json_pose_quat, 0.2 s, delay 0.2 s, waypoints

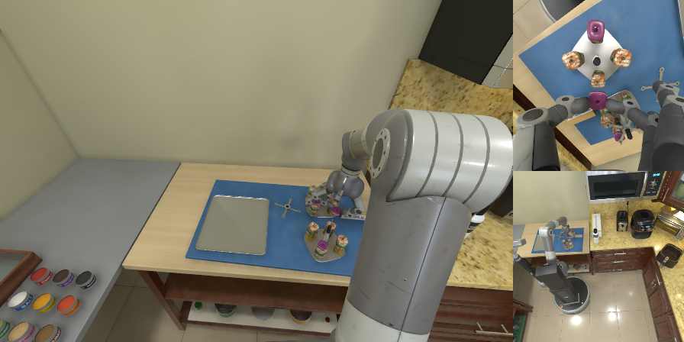R 540 -158 150, 0 0 -100, 62 78 0, 24, tips 0 -26 158, 30 100 173, 0 22 160, -30 105 172. Base. Head -2 39. Camera 26 153 753, 78 -3 -63, -4 -100 0
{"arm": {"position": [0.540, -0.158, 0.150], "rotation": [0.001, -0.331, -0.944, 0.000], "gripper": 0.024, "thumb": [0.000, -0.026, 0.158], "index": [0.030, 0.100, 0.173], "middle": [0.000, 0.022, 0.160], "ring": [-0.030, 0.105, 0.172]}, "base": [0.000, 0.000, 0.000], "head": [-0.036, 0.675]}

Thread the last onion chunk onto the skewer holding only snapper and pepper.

{"arm": {"position": [0.535, -0.153, 0.125], "rotation": [0.001, -0.333, -0.943, -0.001], "gripper": 0.010, "thumb": [0.000, -0.024, 0.157], "middle": [0.000, 0.018, 0.158], "ring": [-0.030, 0.104, 0.172]}, "base": [0.001, 0.000, 0.001]}
